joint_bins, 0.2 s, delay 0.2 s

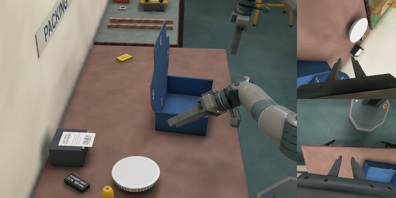R joints 115 54 -90 134 -74 92 -101, 446 -240 162, 14 0 -99, -2 100 0, 37. L joints 123 65 -123 140 39 -70 47, 607 325 150, 82 3 -57, 36 75 56, 39. Torso joints 529. Base. Camera 438 1560 1041, 17 -82 -54, -98 -21 0

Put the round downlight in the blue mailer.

128 129 128 128 129 128 128 79 125 147 126 127 116 139 88 84 128 128 128 128
